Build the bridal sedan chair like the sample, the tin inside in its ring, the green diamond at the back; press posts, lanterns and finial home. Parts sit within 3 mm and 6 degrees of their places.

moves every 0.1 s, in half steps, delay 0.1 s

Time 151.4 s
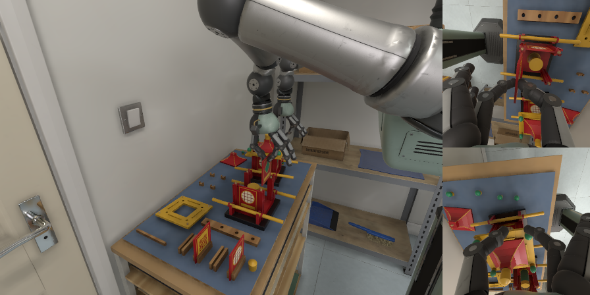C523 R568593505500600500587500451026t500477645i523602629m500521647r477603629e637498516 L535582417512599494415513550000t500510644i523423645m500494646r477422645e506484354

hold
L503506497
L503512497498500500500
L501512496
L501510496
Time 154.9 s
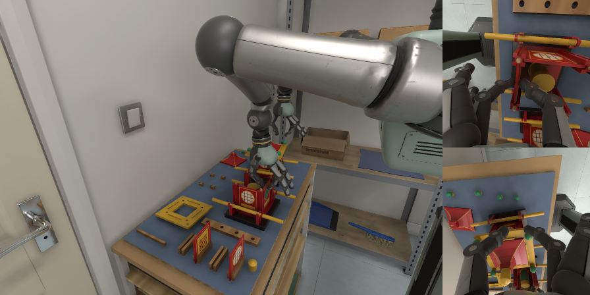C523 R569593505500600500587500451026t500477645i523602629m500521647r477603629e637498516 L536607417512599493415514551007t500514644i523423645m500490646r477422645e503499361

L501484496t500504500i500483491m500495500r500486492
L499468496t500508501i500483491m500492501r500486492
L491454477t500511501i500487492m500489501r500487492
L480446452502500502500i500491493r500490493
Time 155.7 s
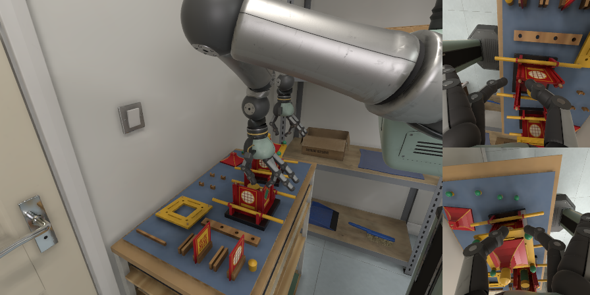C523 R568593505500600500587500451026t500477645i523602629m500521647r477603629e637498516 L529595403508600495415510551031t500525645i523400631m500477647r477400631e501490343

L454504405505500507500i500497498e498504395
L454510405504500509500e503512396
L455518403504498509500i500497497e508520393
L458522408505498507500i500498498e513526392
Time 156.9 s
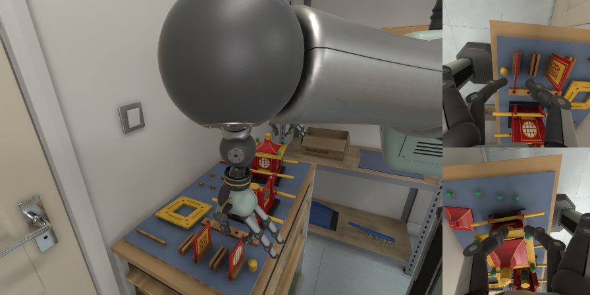C523 R568593505500600500587500451026t500477645i523602629m500521647r477603629e637498516 L507606361497600502413497550031t500526645i523397629m500477647r477398629e504503293

hold
hold
L502500500
L502498502
hold
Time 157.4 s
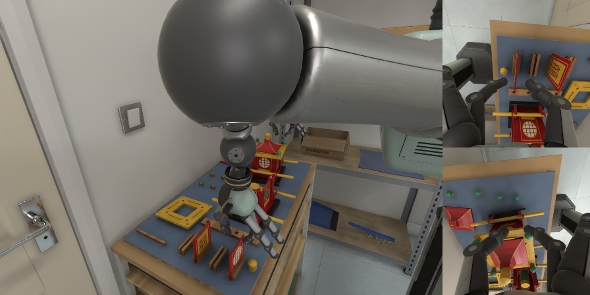C523 R568593505500600500587500451026t500477645i523602629m500521647r477603629e637498516 L507606361497600501413497550031t500526645i523397629m500477647r477398629e504503294

L502498500
hold
hold
L502510498t500497500m500503500
L502522498t500495500m500505500
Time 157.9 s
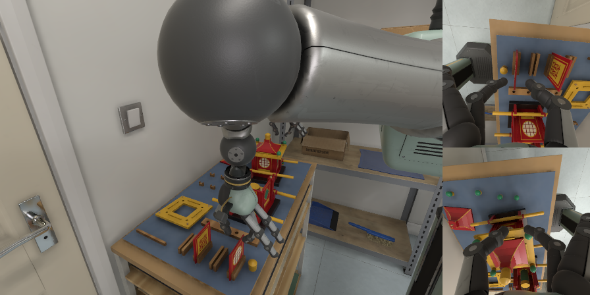C523 R568593505500600500587500451026t500477645i523602629m500521647r477603629e637498516 L507606361497600502413497550031t500526645i523397629m500477647r477398629e504503294

L502530498m500505500e493524503
L503534497t500495500m500505500e494534501
L501532496t500495500m500505500e494530499
L500524498t500495500m500505500e495518503
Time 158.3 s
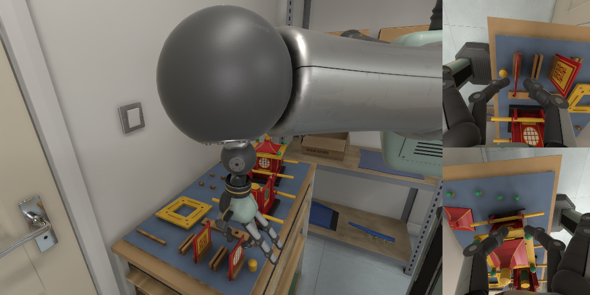C523 R568593505500600500587500451026t500477645i523602629m500521647r477603629e637498516 L507612361497600502413497550022t500521645i523397629m500482647r477398629e503508295

L502512498t500495500m500505500e497506503
Lt500495500m500505500
L502498500t500495500m500506500
Lt500495500m500506500
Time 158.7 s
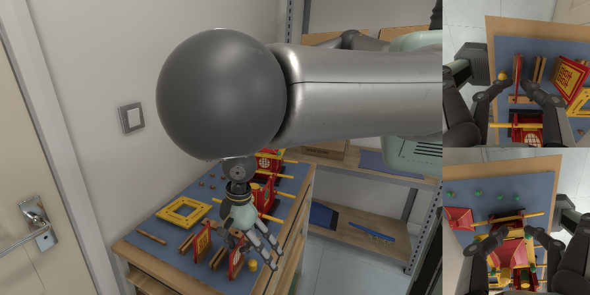C523 R568593505500600500587500451026t500477645i523602629m500521647r477603629e637498516 L507616361497600502413497550011t500515645i523397629m500488647r477398629e503510295

Lt500495500m500506500
Lt500495500m500505500
Lt500497499m500506498
Lt500490495i500504504m500517491r500503503
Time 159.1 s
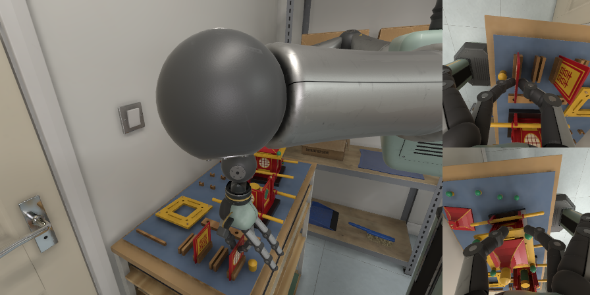C523 R568593505500600500587500451026t500477645i523602629m500521647r477603629e637498516 L507616361497600502413497550001t500511645i523397629m500492648r477398629e502510295

Lt500483490i500506505m500528482r500505505
Lt500481489i500506505m500530480r500506505
Lt500480490i500506505m500530481r500506505
Lt500481490i500506505r500506505
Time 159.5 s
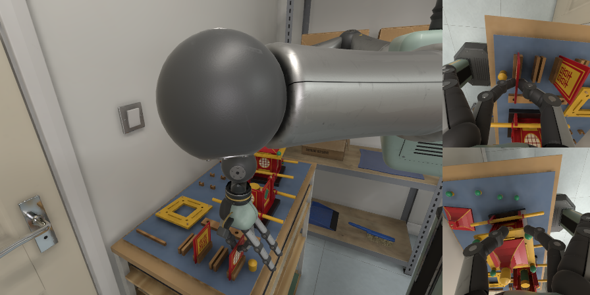C523 R568593505500600500587500451026t500477645i523602629m500521647r477603629e637498516 L507616361497600502413497550000t500510644i523402633m500494646r477402633e502510295

L502496498i500507505r500507505
L502482498i500506504r500507505
L502466500
L501444504i500505503r500505503
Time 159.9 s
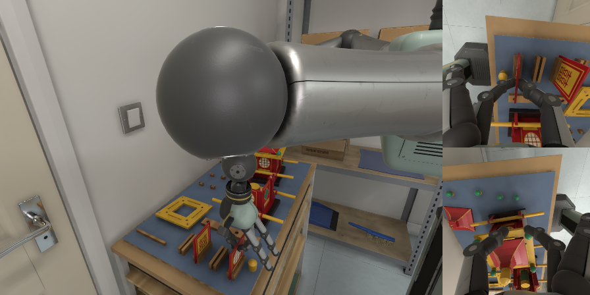C523 R568593505500600500587500451026t500477645i523602629m500521647r477603629e637498516 L508615361497600502413497550000t500510644i523410639m500494646r477409639e503509295

L506426512500502500500
L513418532500514500500i500505503
L521422552498528500500r500503501e490446553
L524434567496544501500e485442575
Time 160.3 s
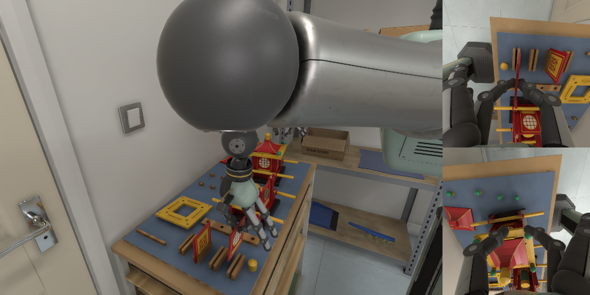C523 R568593505500600500587500451026t500477645i523602629m500521647r477603629e637498516 L509600365497600502416497554000t500510644i523414642m500494646r477414642e504503295

L526444574496556501500i500502501r500503502e492436588
L528452576496562501500r500505502e499434594
L528458576496562499500e503444593
L529466579496562499500i500502501r500502501
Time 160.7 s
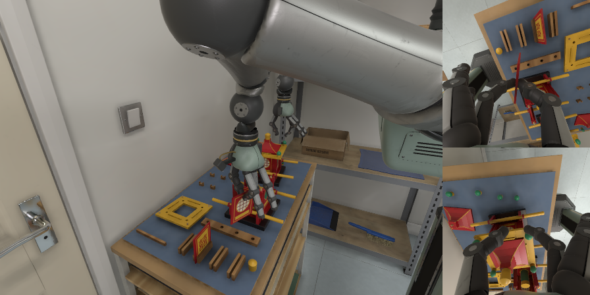C523 R568593505500600500587500451026t500477645i523602629m500521647r477603629e637498516 L514588380497600500443498582000t500510644i523417643m500494646r477418643e502488313

L527470580496562499500r500502501
L529472580496562499500
L529476580496562499500
L528480582497562497500e524476590
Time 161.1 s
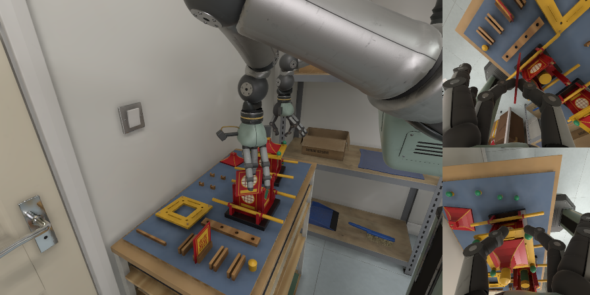C523 R568593505500600500587500451026t500477645i523602629m500521647r477603629e637498516 L520581398497600497487502599000t500510644i523418644m500494646r477422645e504481334

L530482583497562497500
L530486585497558497500
L529492587497554497500
L529502580498538500500
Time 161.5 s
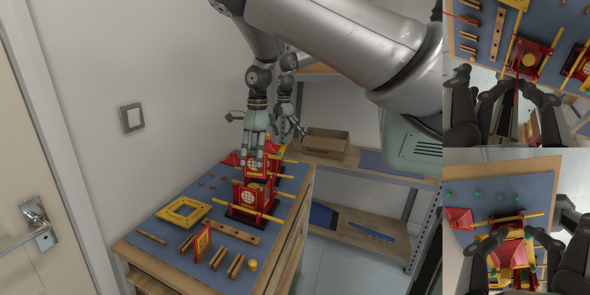C523 R569593505500600500587500451026t500477645i523602629m500521647r477603629e637498516 L526577417497600495533505594000t500510644i523418644m500494646r477422645e510476354

L527512572500522500500
L516520545
L506522518
L502514500
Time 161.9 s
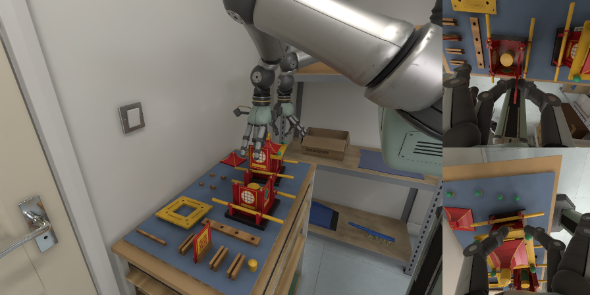C523 R569593505500600500587500451026t500477645i523602629m500521647r477603629e637498516 L531580433497600494551507586000t500510644i523419644m500494646r477422645e516478369

hold
hold
L502498498
L502500498
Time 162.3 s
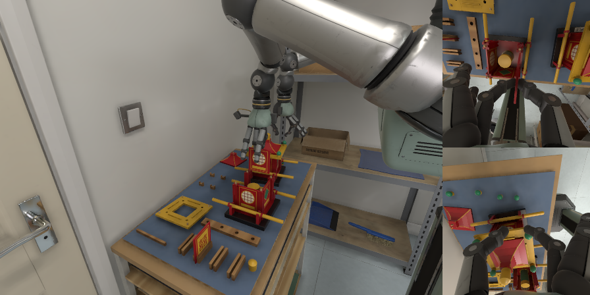C523 R568593505500600500587500451026t500477645i523602629m500521647r477603629e637498516 L532582433497600495551506586000t500510644i523419644m500494646r477422645e516479370

L501506496
L501512494498502502500
L501514494
L501512496
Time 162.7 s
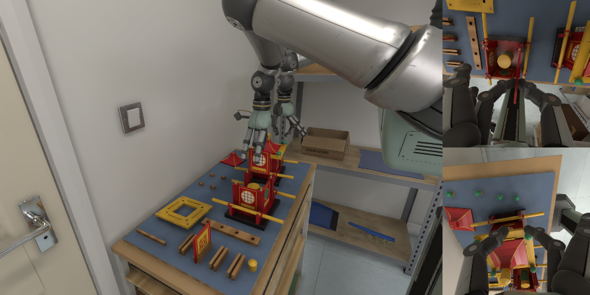C523 R568593505500600500587500450026t500477645i523602629m500521647r477603629e637498516 L532583433497600494551507586000t500510644i523419644m500494646r477422645e516480371

L500510498
L500510498
L501506496
L501502496
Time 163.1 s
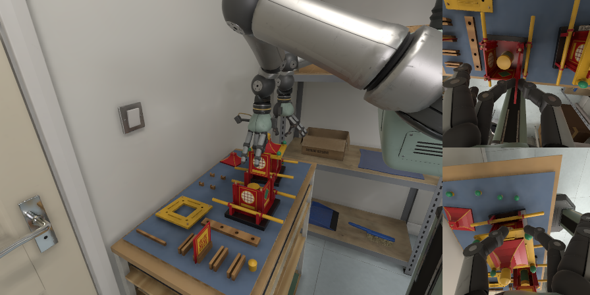C523 R568593505500600500587500451026t500477645i523602629m500521647r477603629e637498516 L532586433496600493551508585000t500510644i523419644m500494646r477422645e516482372

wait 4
L501498496
hold
hold
L501512496
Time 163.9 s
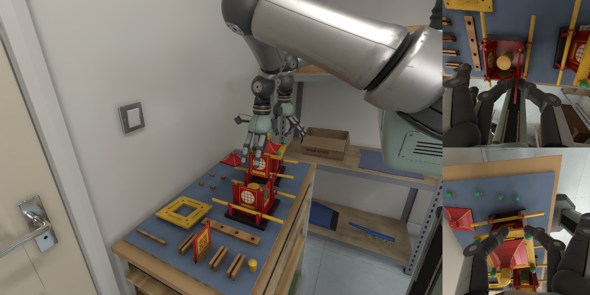C523 R568593505500600500587500451026t500477645i523602629m500521647r477603629e637498516 L532587433496600494551507585000t500510644i523419644m500494646r477422645e516482372

L501530496
L501546496
L500556498
L500560498
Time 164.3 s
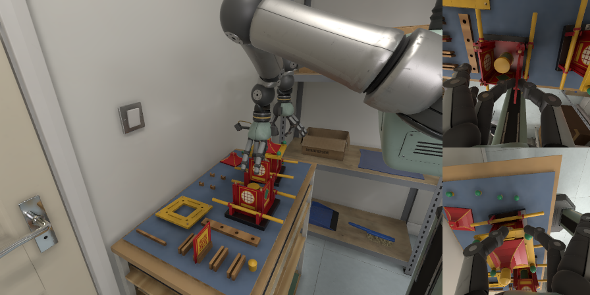C523 R568593505500600500587500451026t500477645i523602629m500521647r477603629e637498516 L532594433496600493551507585000t500510644i523419644m500494646r477422645e515486374

L501558496
L501544496e501522515
L501530496502498500500e502516511
L500520498
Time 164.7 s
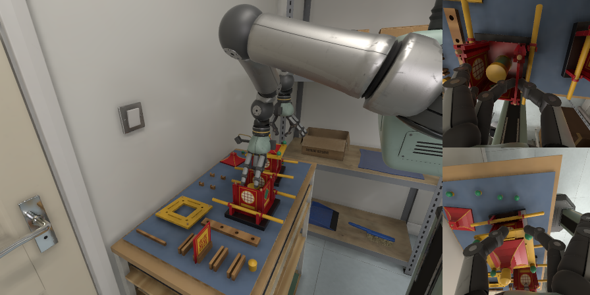C523 R568593505500600500587500451026t500477645i523602629m500521647r477603629e637498516 L532606433496600494551507586000t500510644i523419644m500494646r477422645e514493377

L501514496
L499512496
hold
hold
